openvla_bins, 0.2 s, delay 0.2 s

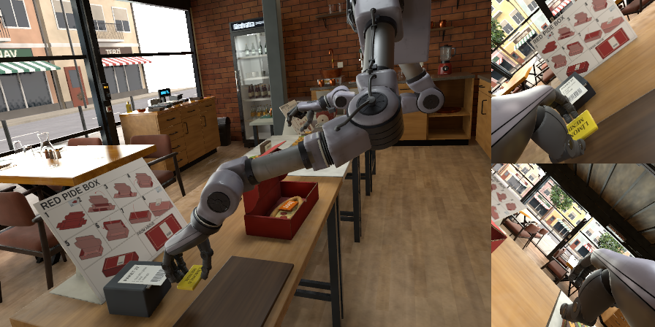R 217 -161 1519, -38 79 47, -89 -45 5, 40, tips 15 20 124, 23 74 125, 5 74 125, -11 40 66, -27 37 59. L -116 241 783, 11 96 27, 93 -1 -36, 37, tips 14 -21 124, 23 -72 125, 5 -73 125, -13 -71 121, -32 -68 109. Base. Camera 1339, -11 -96 -27

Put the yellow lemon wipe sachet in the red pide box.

128 128 128 128 128 128 106 128 128 128 128 128 128 128 128 128 128 128 128 128 128 128 128 128 128 128 128 128 58 128 128 128 128 128 128 128 128 128 128 128 128 128 128 128 128 127 127
